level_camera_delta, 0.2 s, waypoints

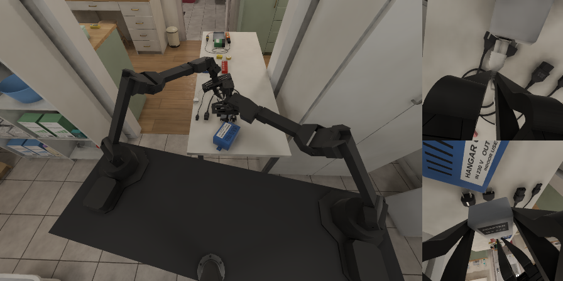R 70 570 549, -8 85 52, -99 -1 -13, 49. L 61 566 657, 36 93 -4, -93 35 -14, 6. Camera 694, 0 83 56, 100 0 0

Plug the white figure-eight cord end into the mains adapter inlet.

R500499500500500500495 L500500500500500500495
